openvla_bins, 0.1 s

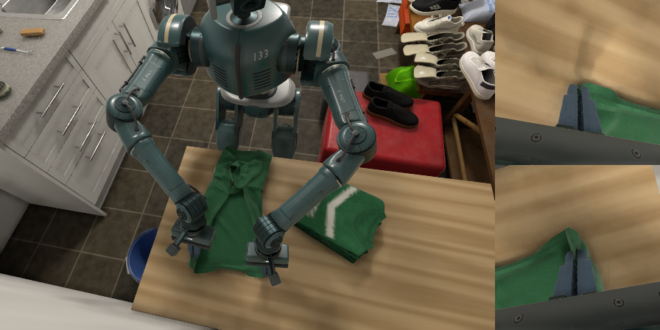R -156 259 851, -9 75 66, -97 -23 13, 3. L 56 309 838, 2 71 70, -100 -4 8, 3. Base. Camera 1738, -8 -48 -87

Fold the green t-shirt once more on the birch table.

134 129 129 128 126 128 0 128 128 128 128 128 128 3 128 128 128
